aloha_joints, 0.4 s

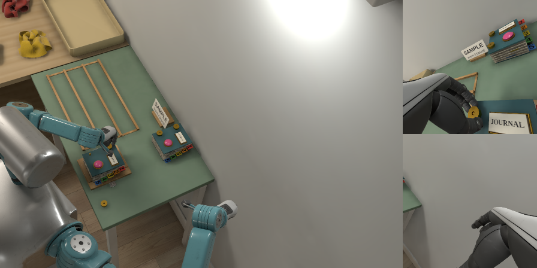R joints 74 83 -51 115 -107 77 -144, 468 -413 334, 0 0 -100, 100 -9 0, 72, tips 15 -12 123, 16 106 124, 6 44 74. L joints 46 33 -65 113 13 -97 85, 468 164 84, 0 0 -100, -92 -40 0, 18, tips 15 -29 124, 24 -61 125, 6 -63 125. Torso joints 332. Base. Camera -103 -664 1665, 47 33 -82, 70 -70 12
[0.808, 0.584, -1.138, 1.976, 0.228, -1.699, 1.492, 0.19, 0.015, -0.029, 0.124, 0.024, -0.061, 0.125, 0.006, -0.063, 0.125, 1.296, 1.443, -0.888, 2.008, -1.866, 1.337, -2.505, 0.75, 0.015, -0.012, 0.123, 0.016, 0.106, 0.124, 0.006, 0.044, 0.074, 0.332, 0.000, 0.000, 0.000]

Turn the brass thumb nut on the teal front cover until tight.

[0.897, 0.842, -1.219, 1.997, 0.548, -1.072, 0.841, 0.03, 0.016, -0.042, 0.121, 0.023, -0.054, 0.123, 0.006, -0.057, 0.123, 1.295, 1.442, -0.889, 2.007, -1.867, 1.337, -2.506, 0.74, 0.015, -0.012, 0.123, 0.016, 0.106, 0.124, 0.006, 0.044, 0.074, 0.332, 0.000, 0.000, 0.000]
